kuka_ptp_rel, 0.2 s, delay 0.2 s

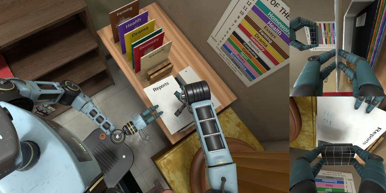R joints 107 51 -107 103 -93 74 143, 547 -208 1024, 27 0 -96, 2 100 0, 67, tips 19 -41 132, 19 42 131, -19 42 131, -19 -41 132. L joints 32 2 -94 87 -60 -76 95, 447 -132 922, 96 -27 0, 1 2 -100, 0, tips 18 7 130, 19 -8 130, -19 -8 131, -19 8 130. Torso joints 726. Base. Camera 246 -188 1724, 25 18 -95, 65 -76 3

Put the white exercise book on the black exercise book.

R: GRIP(52.2)
R: SET_middle({middle_x 0.0, middle_y 0.0, middle_z 1.0})
L: PTP_REL {A1 -0.03, A2 0.00, A3 0.05, A4 -0.09, A5 -0.04, A6 0.09, A7 0.04}
